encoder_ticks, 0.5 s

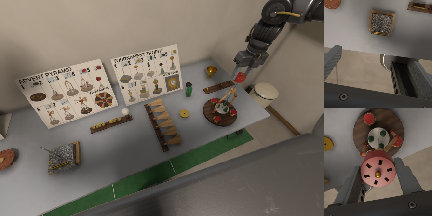R joints 120 61 -126 94 -79 13 127, 485 -519 1058, 0 0 -100, -14 -99 0, 51. L joints -27 139 33 102 -74 40 134, 471 423 1249, 0 0 -100, 0 -100 0, 110. Torso joints 806. Base. Head -17 54. Camera 120 -22 1491, 55 -17 -81, -30 -96 0
3411,2743,611,3113,1144,2197,3498,51,1739,3635,2420,3205,1204,2508,3567,110,806,0,0,2048,1853,2668

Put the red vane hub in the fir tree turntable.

3383,2762,613,3137,1168,2171,3511,41,1740,3635,2421,3207,1204,2507,3568,110,806,0,0,2048,1853,2668
